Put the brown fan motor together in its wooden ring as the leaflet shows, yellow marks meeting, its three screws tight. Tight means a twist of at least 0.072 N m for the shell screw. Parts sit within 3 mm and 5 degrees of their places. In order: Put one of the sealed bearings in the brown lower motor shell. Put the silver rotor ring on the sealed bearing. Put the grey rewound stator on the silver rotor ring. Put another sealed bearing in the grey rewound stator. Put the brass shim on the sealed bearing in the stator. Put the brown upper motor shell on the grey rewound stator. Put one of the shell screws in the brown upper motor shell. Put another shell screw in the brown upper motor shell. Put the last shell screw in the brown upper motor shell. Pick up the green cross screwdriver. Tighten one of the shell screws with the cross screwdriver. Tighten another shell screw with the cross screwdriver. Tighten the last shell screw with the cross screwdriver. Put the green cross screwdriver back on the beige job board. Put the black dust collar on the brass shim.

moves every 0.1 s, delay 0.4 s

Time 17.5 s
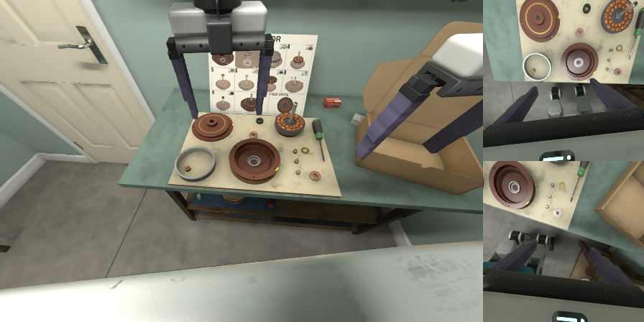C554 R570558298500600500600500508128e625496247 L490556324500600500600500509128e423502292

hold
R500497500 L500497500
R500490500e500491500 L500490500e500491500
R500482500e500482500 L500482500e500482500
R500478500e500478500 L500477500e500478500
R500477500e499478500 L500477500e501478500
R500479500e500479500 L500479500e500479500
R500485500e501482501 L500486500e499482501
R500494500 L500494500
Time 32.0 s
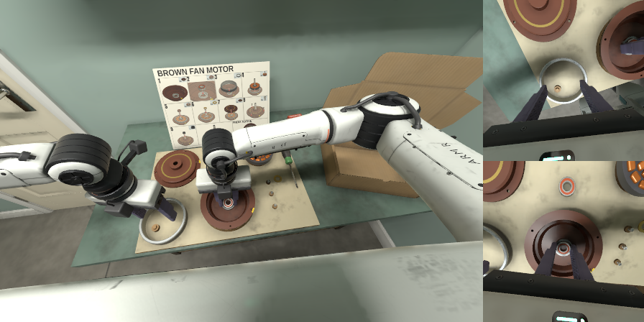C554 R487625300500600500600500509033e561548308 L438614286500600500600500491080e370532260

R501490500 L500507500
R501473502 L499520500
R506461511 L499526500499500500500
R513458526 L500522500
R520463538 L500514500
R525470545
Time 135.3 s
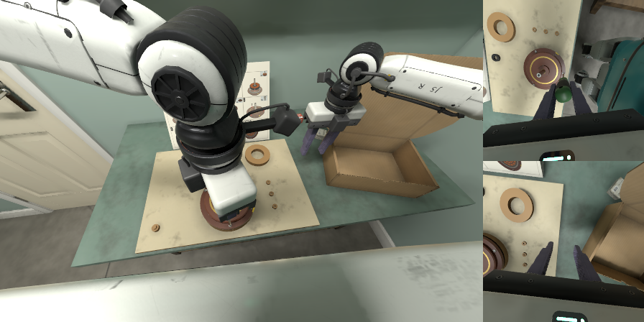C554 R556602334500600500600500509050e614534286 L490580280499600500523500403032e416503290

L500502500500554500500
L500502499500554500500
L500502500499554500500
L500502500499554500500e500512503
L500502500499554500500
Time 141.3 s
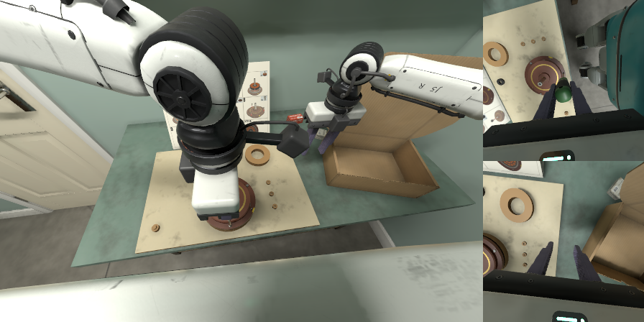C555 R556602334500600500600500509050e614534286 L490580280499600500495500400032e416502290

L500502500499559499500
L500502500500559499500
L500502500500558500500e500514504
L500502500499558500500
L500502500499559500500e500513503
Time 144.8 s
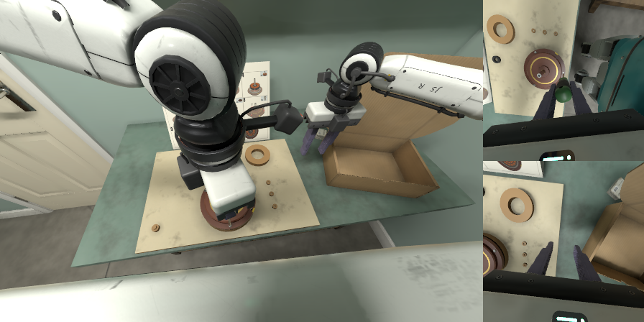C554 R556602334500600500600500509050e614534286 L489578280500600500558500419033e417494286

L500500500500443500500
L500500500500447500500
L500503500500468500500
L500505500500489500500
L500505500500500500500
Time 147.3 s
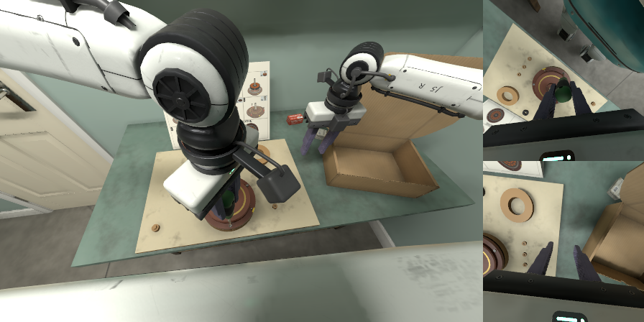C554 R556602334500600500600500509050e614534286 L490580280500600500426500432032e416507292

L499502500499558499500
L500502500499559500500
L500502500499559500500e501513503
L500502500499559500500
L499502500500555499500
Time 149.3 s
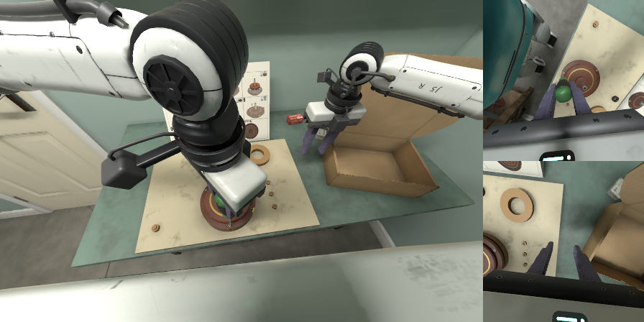C554 R556602334500600500600500509050e614534286 L490579280500600500419500559033e416515294

L500500500500444500500
L500500500500444501500
L500499500500443501500e501484494
L500499500500443500500
L499500500500443500500e500484493
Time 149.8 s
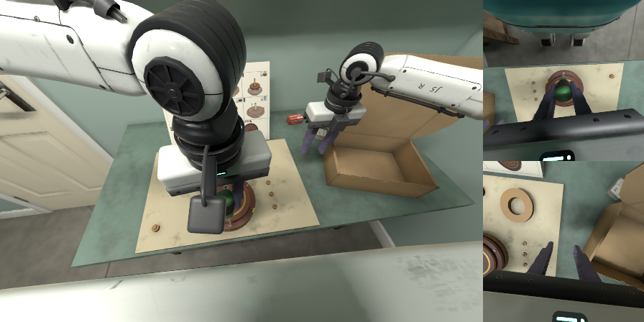C554 R556602334500600500600500509050e614534286 L490579280500600500410500457033e415508292

L499500500500443500500
L500500500500444500500e503482492
L500500500500444500500
L500499500500443500500e504481490
L500499499500443500500
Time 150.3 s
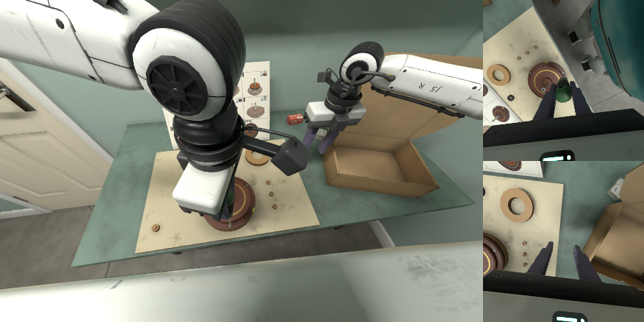C554 R556602334500600500600500509050e614534286 L489579280500600500486500401033e416501289

L500500500500444500500e506481488
L500500500500444500500
L501499500500443500500
L500499500500443500500e508480486
L500500500500447500500
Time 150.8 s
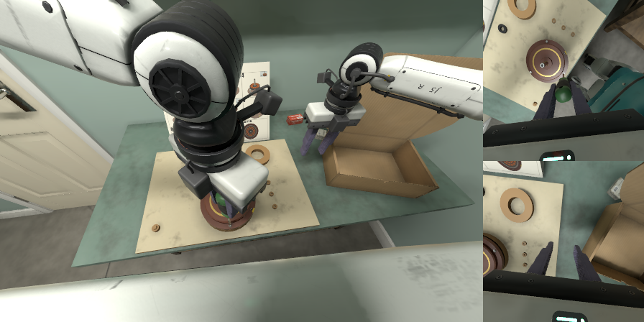C554 R556602334500600500600500509050e614534286 L489579280500600500581500442033e417491284

L500503500500468500500
L500506500500490500500
L500505500500500500500
L499503500500504500500
L499503500500509500500
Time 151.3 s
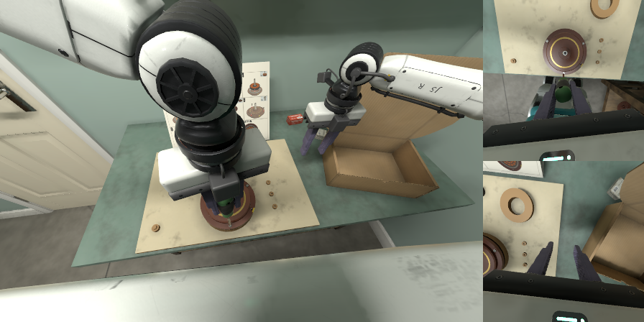C554 R556602334500600500600500509050e614534286 L490579280500600500591500541032e422479277

L500503500500516500500e499504503
L500503500500527500500
L500503500500538500500
L499503500500548500500e493518513
L499503500499556500500
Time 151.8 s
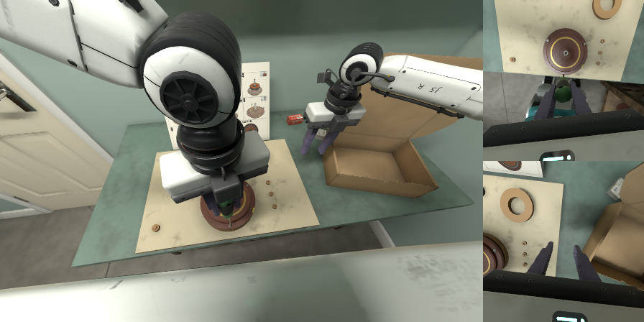C554 R556602334500600500600500509050e614534286 L490580280500600500594500533032e422480278

L499503501499559500500e493521513
L499503501499559500500
L500503500500559500500
L500503500500559500500e496519510
L500503500500559500500
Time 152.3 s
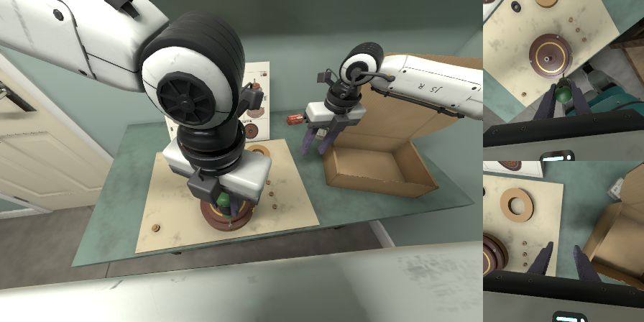C554 R556602334500600500600500509050e614534286 L490580280500600500581500442032e418490284

L500502500499559499500e496518508
L499502500499559499500
L500502500500559500500
L500502500500559500500e499517507
L500502500499558500500
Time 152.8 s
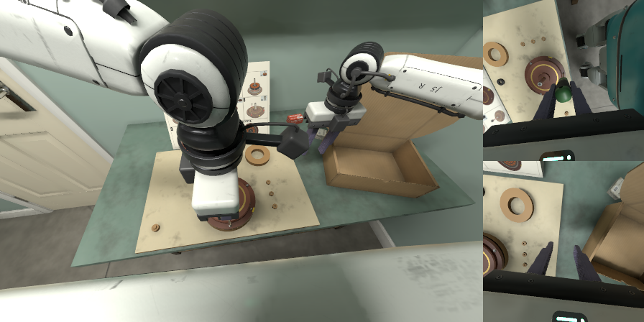C554 R556602334500600500600500509050e614534286 L490580280499600500484500401032e417499289

L500502500499558500500e498515505
L500502500499559499500
L500502500499559499500
L500502500500559500500e500513504
L500502500500559500500
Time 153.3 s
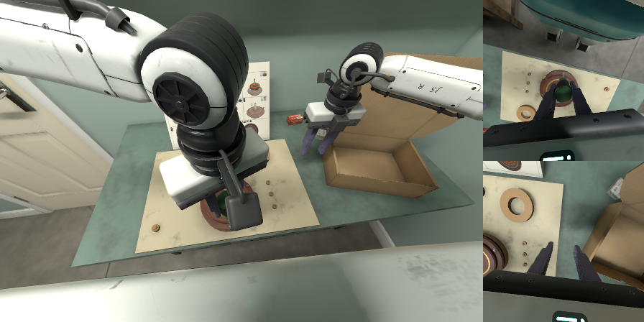C554 R556602334500600500600500509050e614534286 L490581280499600500409500460032e416507292

L500502500499559500500
L499502500499559500500e500513503
L499502500499555499500
L499502500500534500500
L500502500500512500500
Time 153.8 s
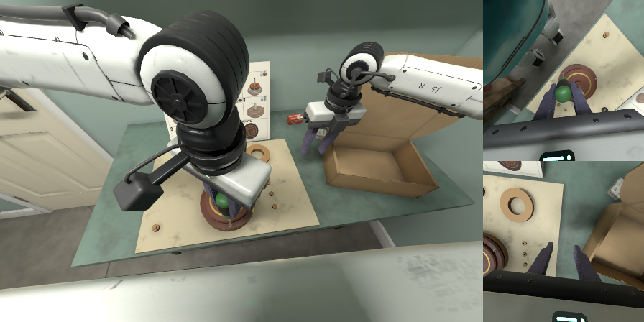C554 R556602334500600500600500509050e614534286 L490580280499600500431499572032e416516295

L500502500
hold
L500501500500500500500
L500498500500494500500
L500495500500485500500
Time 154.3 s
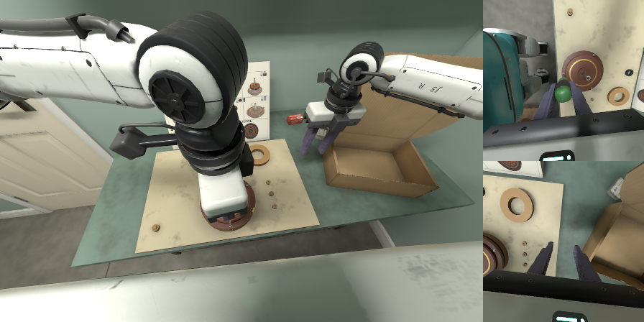C554 R556602334500600500600500509050e614534286 L490580280500600500476500597032e416519295

L500495500500468500500
L500497500500452500500e499487497
L500499500500445500500
L500500501500443500500e499484495
L500500500500443500500
L500499500500443500500
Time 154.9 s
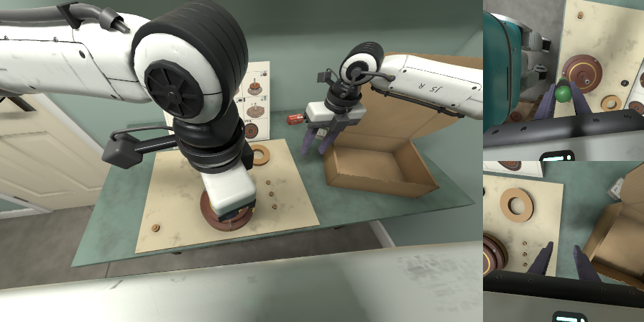C554 R556602334500600500600500509050e614534286 L490579280500600500451500587032e416517295

L499499500500444500500
L499500500500444501500e500484495
L500500500500443501500
L501500500500443500500e501483493
L500500500500444500500
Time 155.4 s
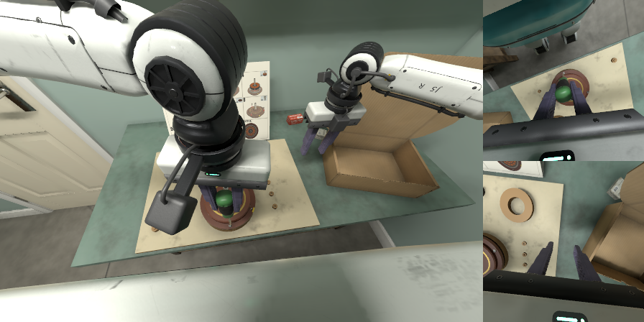C554 R556602334500600500600500509050e614534286 L490579280500600500401500487033e415508292

L499499500500444500500
L500499500500443500500e502482492
L500500500500443500500
L500500500500443501500e504481490
L500500500500443500500
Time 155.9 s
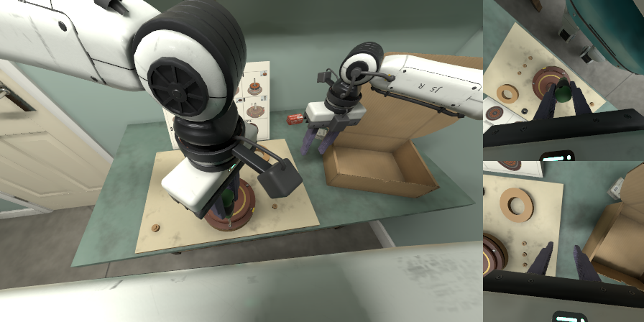C554 R556602334500600500600500509050e614534286 L490579280500600500455500411033e416500289

L500499500500444500500e505481489
L500500499500444500500
L500500500500443500500e508480487
L500500500500443500500
L500499500500444500500e509480484
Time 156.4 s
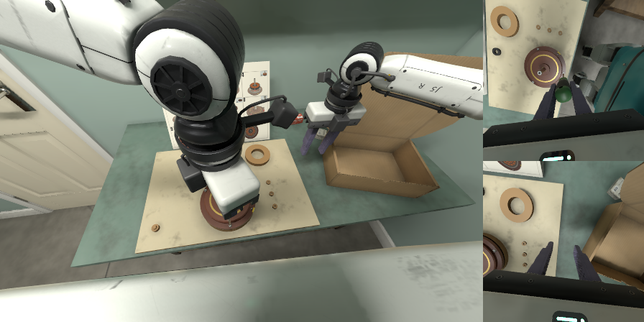C555 R556602334500600500600500509050e614534286 L489579280500600500559500419033e417491284

L500500500500448500500
L500502500500467500500
L500505500
L500505500500500500500
L500504500500504500500
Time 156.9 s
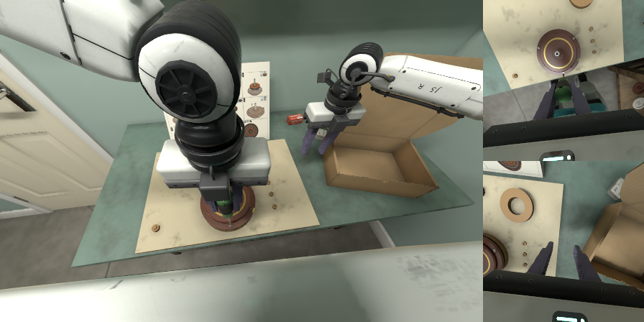C555 R556602334500600500600500509050e614534286 L489579280500600500597500524032e423478275

L500503500500509500500
L500503500500516500500
L499503500500527500500e496509508
L499503500500538500500
L499503500500549500500e492518513
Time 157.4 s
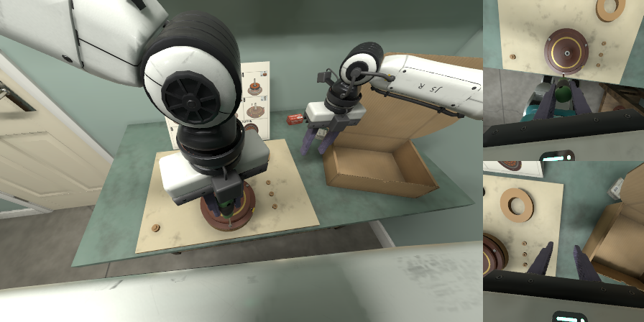C554 R556602334500600500600500509050e614534286 L490580280500600500592500540032e424478275

L500503501500556500500
L500503501499558500500e493522514
L500503501499559500500
L499503500500559499500e494520511
L499503500500559499500
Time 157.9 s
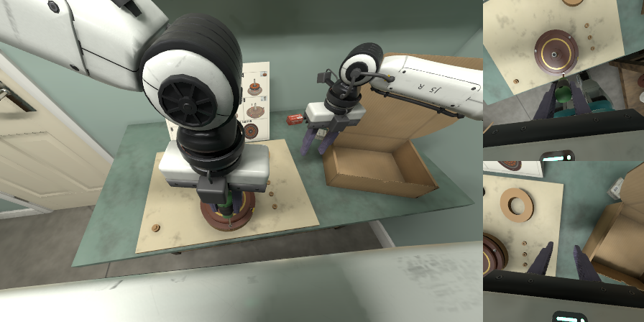C554 R556602334500600500600500509050e614534286 L490580280500600500596500472032e420486281

L500503500500559500500
L500503500500559500500e498519510
L500502501499559500500
L500502500499559500500
L500502500500559499500e498517506
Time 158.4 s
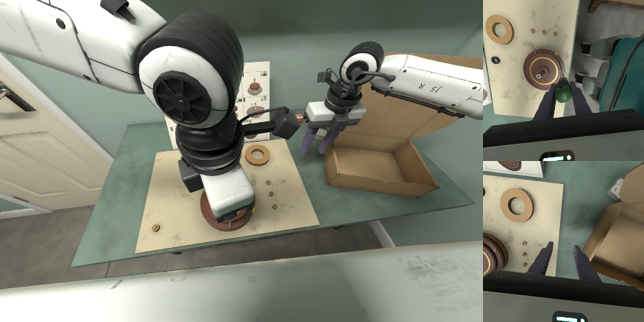C554 R556602334500600501600500509050e614534286 L489580280500600500528500404032e417494286

L500502500500559499500
L500502500499559500500
L500502500499559500500e499515505
L500502500499559499500
L500502500499559499500
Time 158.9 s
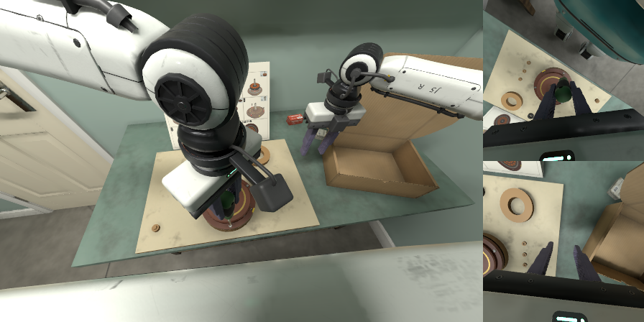C555 R556602334500600500600500509050e614534286 L490581280500600500426500432032e416504291

L500502500500559500500e500516505
L500502500500559500500
L499502500499559500500e499513503
L499502500499554500500
L499502500500534500500
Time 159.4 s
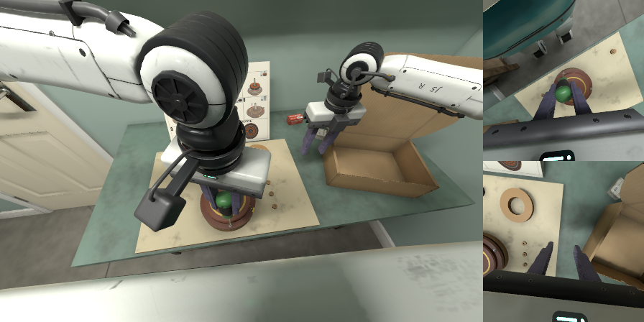C554 R556602334500600500600500509050e614534286 L490580280500600500407500536032e416512294

hold
L500502500
L500502500499501500500
hold
hold
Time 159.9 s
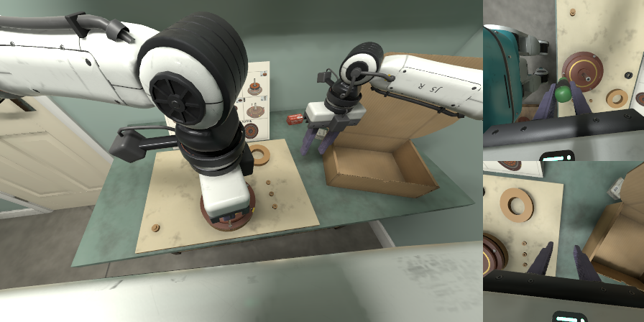C554 R556602334500600500600500509050e614534286 L490581280500600500476500597032e416518295

L500498500500494500500
L500495500500484500500
L500495500500467500500e499488497
L500497500500452500500e498485496
L500499500500445500500
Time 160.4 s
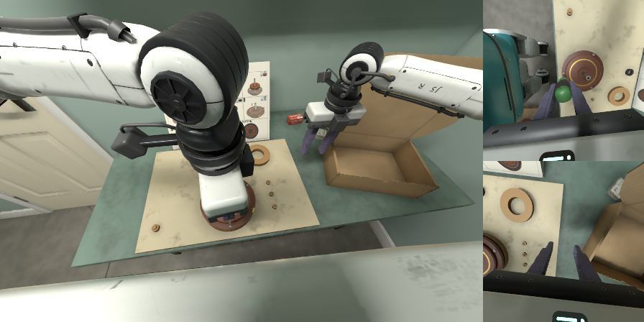C554 R556602334500600500600500509050e614534286 L490581280500600500475500597032e416518295

L500500500500443500500
L500500501500443500500e499485495
L500499501500444500500
L499499500500444501500
L499500500500443501500e501483494
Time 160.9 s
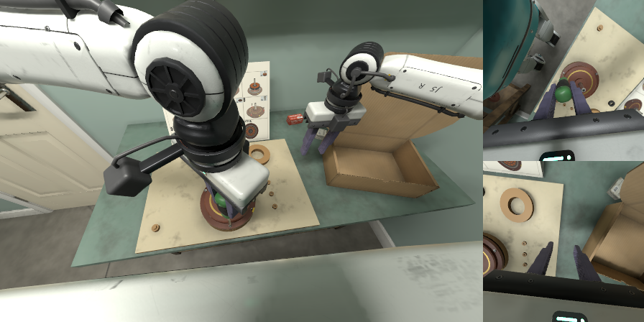C554 R556602334500600500600500509050e614534286 L490579280500600500420500560032e416512294

L500500500500443500500
L500500500501444500500
L500500500500444501500e502482493
L500500499500443500500
L500499500500443500500
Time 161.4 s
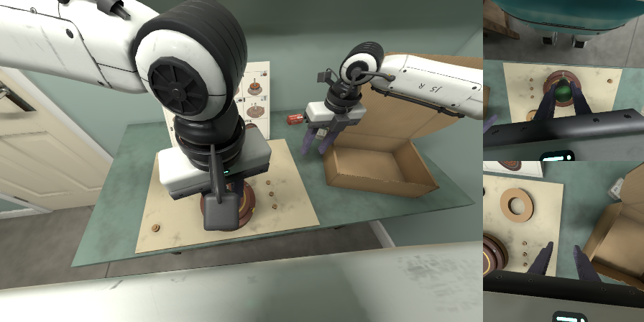C555 R556602334500600500600500509050e614534286 L489579280500600500415499447032e416503290

L500499500500443500500e503482490
L500500500500443500500
L500500500500444500500e505480488
L500500499500444500500
L500499500500443500500
